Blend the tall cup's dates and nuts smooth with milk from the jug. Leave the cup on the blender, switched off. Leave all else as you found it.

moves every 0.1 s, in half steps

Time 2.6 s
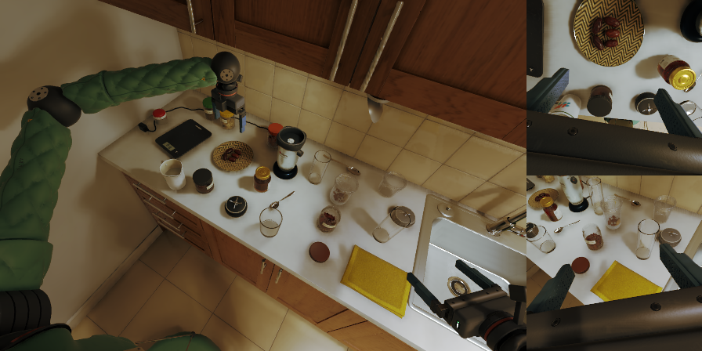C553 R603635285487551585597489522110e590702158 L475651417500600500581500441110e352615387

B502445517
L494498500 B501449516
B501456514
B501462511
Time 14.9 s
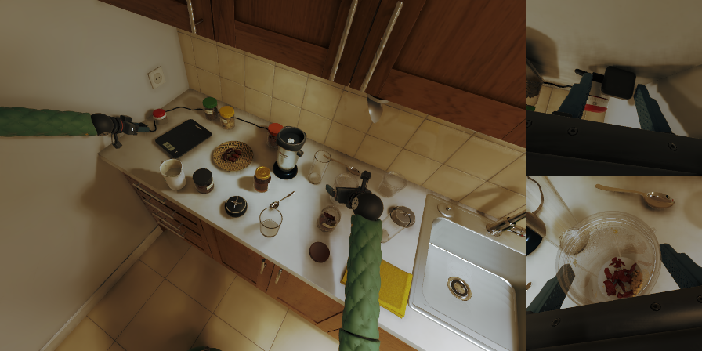C553 R586691379501564576600500499110e557683216 L363703466533565569410501543055e304589335

hold
hold
R501496496501500502460 L502500493500498500460
R501496496501500502460 L502500493500498500460
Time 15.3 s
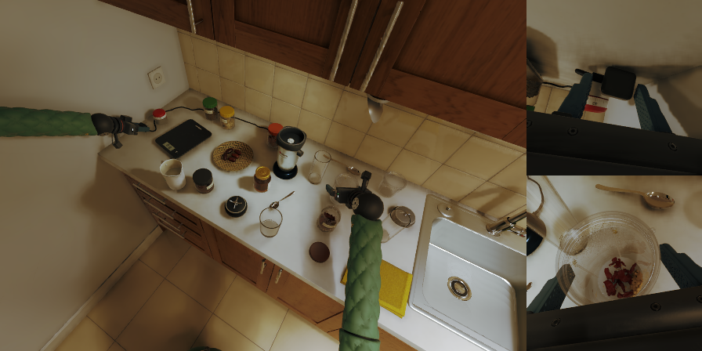C553 R586691379500564577600500499110e557683216 L363703466533565569409501542055e304590335

R501496497500500500460 L502498493501500502460
L502498493501500502460
L502498493500500500490
R499498496500500500460 L502498493500500500490
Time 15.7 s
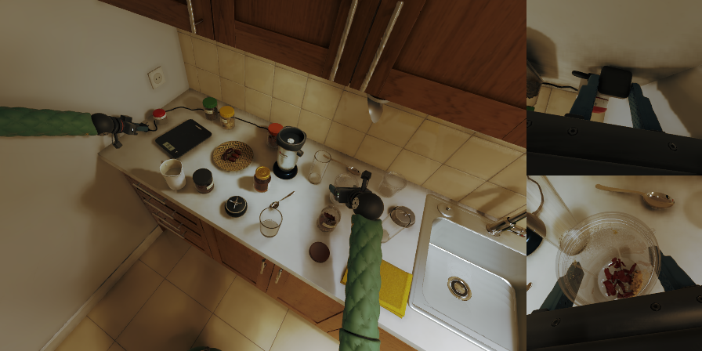C553 R586691379500565576600500499082e557682216 L363703467533565568410500543039e304589335

R499498496500500500460 L502498493500500500490
R501498497500500500490
R501496497500500500490
R501492497501500502490 L502496493
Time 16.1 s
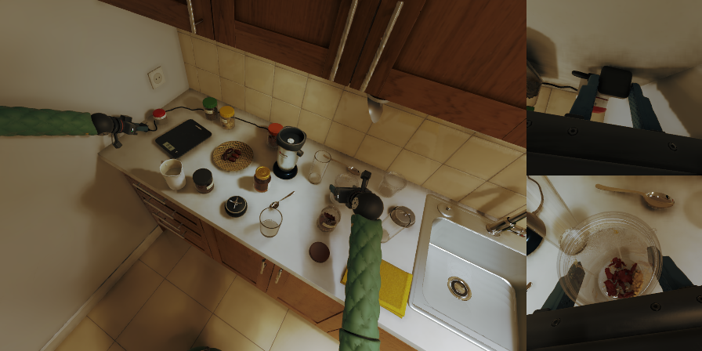C553 R586691379501565576600500499082e557682216 L363703467533565568410501543039e305589335

R501484497 L504492492502500499500
R499468496 L505482490501500497500
R492454496 L509474484501500491500
R472442497502496499500e495492523 L519466475503502478500
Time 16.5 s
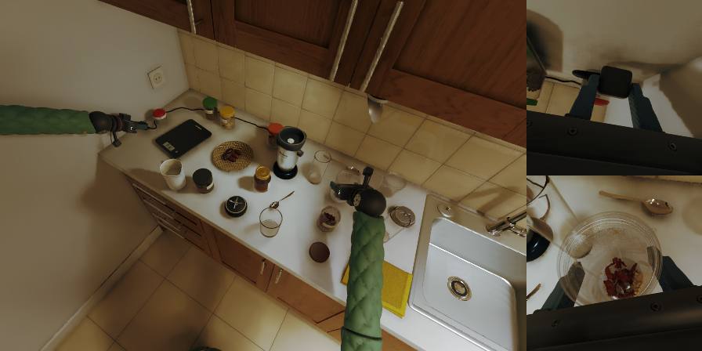C553 R584685379500564576600501500082e558682216 L364699466536563569410504543039e303588334

R448436496502492499500e489494525 L530466463503504465500
R423444498500488500500e485498524 L537464465502500457500e492516488
R409456499500486500500 L538464475502496455500
R403464501500486500500 L538466487504490454500
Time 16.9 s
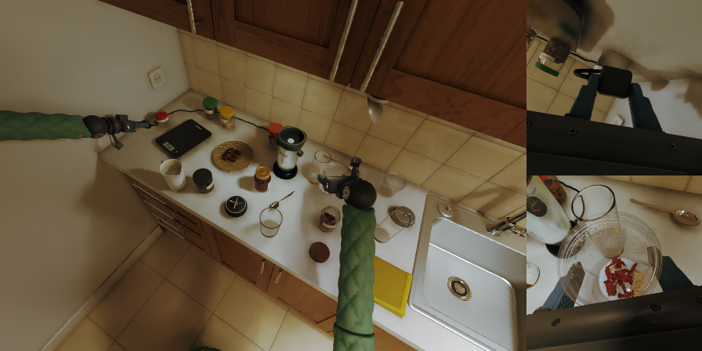C553 R567674379494564576600500508082e555682218 L371692461552549570414531542039e298589329

R403466501500486500500 L534462501504484456500
R406466502500486500500 L530464513506478462500
R410468501500488500500e470502529 L526462521506474466500
R406466502501488502500e467502532 L522464528506470466500
